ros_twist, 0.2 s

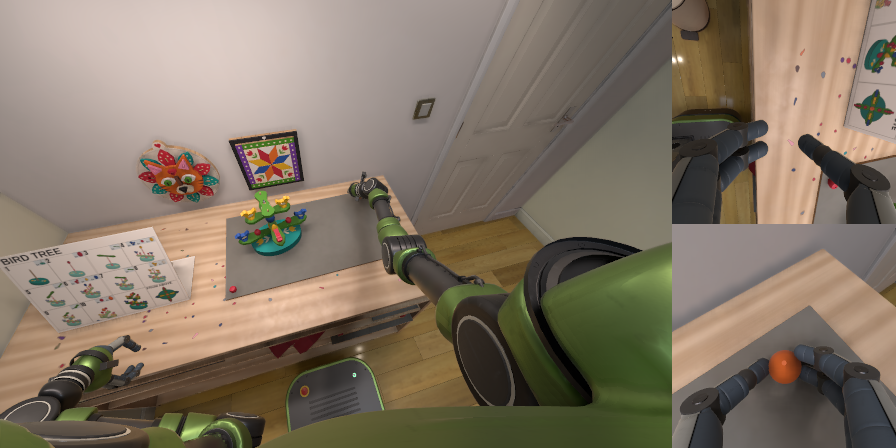R 825 -334 53, 54 -30 -79, -49 -87 0, 24, tips 0 -21 145, 12 18 147, -12 21 147. L 321 494 132, 28 -3 -96, 96 -4 28, 29, tips 0 23 145, 12 -24 147, -12 -23 146. Base. Camera 106 -19 842, 58 -16 -80, -26 -97 0

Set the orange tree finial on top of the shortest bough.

right_twist: {linear: {x: -0.011, y: 0.197, z: 0.165}, angular: {x: 0.00, y: 0.00, z: 0.00}}
right_gripper: {position: 0.009}
right_thumb: {thumb_x: 0.000, thumb_y: 0.000, thumb_z: 0.000}
right_index: {index_x: 0.000, index_y: 0.000, index_z: 0.000}
right_middle: {middle_x: 0.000, middle_y: 0.000, middle_z: 0.000}
left_twist: {linear: {x: 0.163, y: -0.224, z: 0.068}, angular: {x: -0.31, y: -0.52, z: -0.31}}
left_gripper: {position: 0.025}
left_thumb: {thumb_x: 0.000, thumb_y: -0.005, thumb_z: 0.002}
left_index: {index_x: 0.000, index_y: 0.012, index_z: 0.000}
left_middle: {middle_x: 0.000, middle_y: 0.009, middle_z: 0.000}
cmd_vel: {linear: {x: 0.000, y: 0.000}, angular: {z: 0.00}}
